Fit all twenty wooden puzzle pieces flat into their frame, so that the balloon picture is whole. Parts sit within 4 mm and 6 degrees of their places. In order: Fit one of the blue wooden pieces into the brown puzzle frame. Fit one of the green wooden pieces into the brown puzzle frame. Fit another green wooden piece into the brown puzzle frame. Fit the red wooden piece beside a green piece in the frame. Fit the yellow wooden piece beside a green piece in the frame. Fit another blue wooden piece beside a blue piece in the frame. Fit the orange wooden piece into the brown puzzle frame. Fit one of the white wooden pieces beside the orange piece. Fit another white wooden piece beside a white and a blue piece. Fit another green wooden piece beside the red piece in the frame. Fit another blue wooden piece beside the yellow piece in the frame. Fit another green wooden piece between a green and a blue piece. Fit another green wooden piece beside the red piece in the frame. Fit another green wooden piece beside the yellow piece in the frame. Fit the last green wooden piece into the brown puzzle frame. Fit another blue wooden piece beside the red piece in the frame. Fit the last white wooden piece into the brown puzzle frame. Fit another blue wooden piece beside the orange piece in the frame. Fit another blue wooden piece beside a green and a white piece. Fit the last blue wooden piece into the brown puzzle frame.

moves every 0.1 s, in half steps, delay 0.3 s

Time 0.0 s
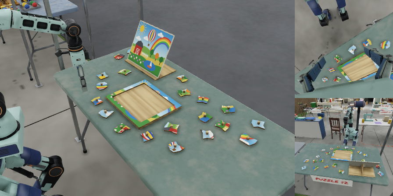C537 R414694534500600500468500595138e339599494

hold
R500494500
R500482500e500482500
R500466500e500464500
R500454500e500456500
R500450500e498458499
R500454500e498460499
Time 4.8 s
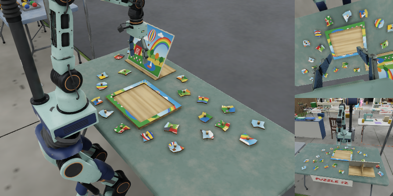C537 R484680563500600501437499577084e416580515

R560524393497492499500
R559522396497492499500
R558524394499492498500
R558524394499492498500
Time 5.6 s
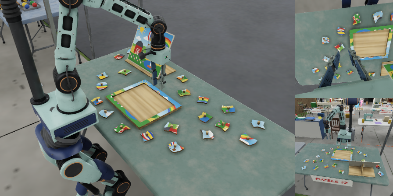C537 R508690516500600501427499569035e430583514

R554522399499492498500
R548520411499492498500
R542516427499494498500
R531512447
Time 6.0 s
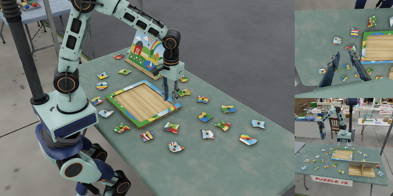C537 R520695493500600501423499564035e445588510

R521508464499498498500
R509504482
R504500495
hold
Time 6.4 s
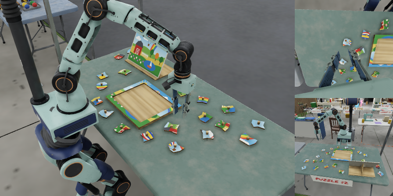C537 R528698479499600501421499561035e453593506

hold
hold
R511496509499498498500
R528490522499498496500
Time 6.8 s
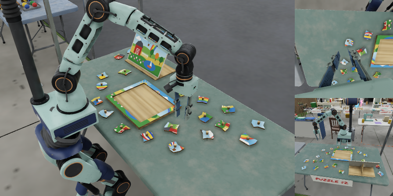C537 R529698477500600501420500561035e454593506

R546486538500496490500
R561480550501494487500
R579474562501492484500
R591470571500492483500
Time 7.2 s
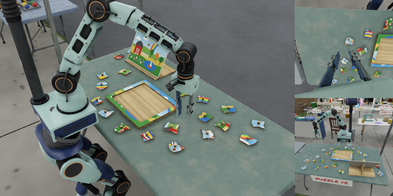C537 R533697480502600500420502560035e454593507

R596468575501492480500
R597468576501492480500
R599468575501492480500
R596468572500492478500
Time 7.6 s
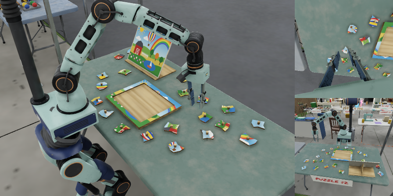C537 R551691494514599501417511555035e459597511

R584470566501492480500
R571476553500494483500
R553484538499496488500
R537488528500496490500
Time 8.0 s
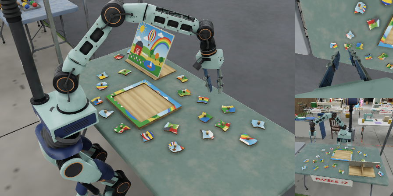C537 R572684509527596502416523550035e467603516

R517492515
R504496502
hold
hold
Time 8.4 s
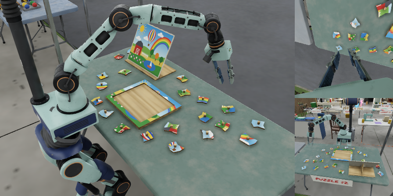C537 R582681517535594502417529547035e470607517

hold
hold
hold
hold
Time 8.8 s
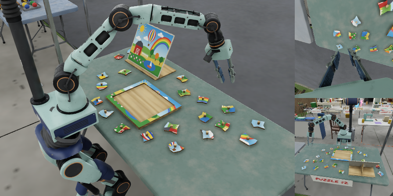C537 R582681517535594503417530547035e470607517

R499500498
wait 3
R489502512501504502500
R477502526504508502500
R460504545509514503500
